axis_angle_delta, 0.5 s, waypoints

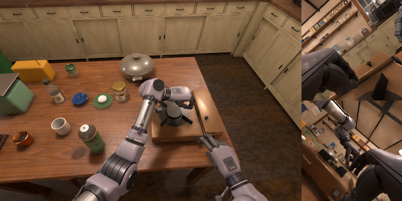R 507 -145 822, 68 32 -67, 50 46 73, 59, tips 15 10 124, 24 83 125, 5 84 125, -11 40 66, -27 38 60. L 673 -58 845, 16 -47 -87, -27 82 -50, 0, tips 15 -41 124, 21 -51 125, 5 -49 125, -11 -40 66, -27 -38 60. Base. Head 14 52. Camera 233 19 1406, 60 15 -78, 25 -97 0

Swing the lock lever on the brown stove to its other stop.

right position: 1.0 0.7 -2.3; rotation: 0.52 -0.84 0.14 4.7; gripper: 5.9; thumb: 0.0 0.0 0.0; index: 0.0 0.0 0.0; ring: 0.0 0.0 0.0; little: 0.0 0.0 -0.1
left position: 0.0 0.2 -1.5; thumb: 0.0 -0.2 -0.2; index: 0.0 0.2 -0.1; middle: 0.0 0.1 -0.1; ring: 0.0 0.0 -0.5; little: 0.0 0.0 -0.4
base: 0.0 0.0 0.0
head: 0.1 0.0
